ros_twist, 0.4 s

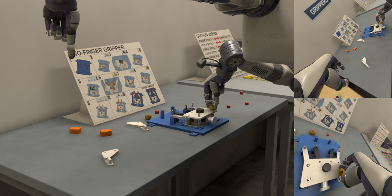R 370 -122 871, 1 1 -100, 86 -51 0, 18, tips 14 28 125, 23 61 126, 6 62 125, -10 43 56, -22 42 51. L 339 501 1129, 0 -1 -100, -82 58 0, 17, tips 15 -25 124, 15 -70 126, 7 -44 74, -10 -40 66, -22 -39 59. Base. Camera -401 1024 1233, 67 -70 -24, -72 -69 -2

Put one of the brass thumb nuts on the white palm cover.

right_twist: {linear: {x: -0.001, y: -0.007, z: -0.002}, angular: {x: 0.01, y: 0.01, z: -0.56}}
right_gripper: {position: 0.004}
right_thumb: {thumb_x: 0.000, thumb_y: 0.000, thumb_z: 0.000}
right_index: {index_x: 0.000, index_y: 0.000, index_z: 0.000}
right_middle: {middle_x: 0.000, middle_y: 0.000, middle_z: 0.000}
right_ring: {ring_x: 0.000, ring_y: 0.000, ring_z: 0.000}
right_little: {little_x: 0.000, little_y: 0.000, little_z: 0.000}
left_twist: {linear: {x: 0.000, y: 0.000, z: 0.000}, angular: {x: 0.00, y: 0.00, z: 0.00}}
left_gripper: {position: 0.017}
left_thumb: {thumb_x: 0.000, thumb_y: 0.000, thumb_z: 0.000}
left_index: {index_x: 0.000, index_y: 0.000, index_z: 0.000}
left_middle: {middle_x: 0.000, middle_y: 0.000, middle_z: 0.000}
left_ring: {ring_x: 0.000, ring_y: 0.000, ring_z: 0.000}
left_little: {little_x: 0.000, little_y: 0.000, little_z: 0.000}
cmd_vel: {linear: {x: 0.000, y: 0.000}, angular: {z: 0.000}}
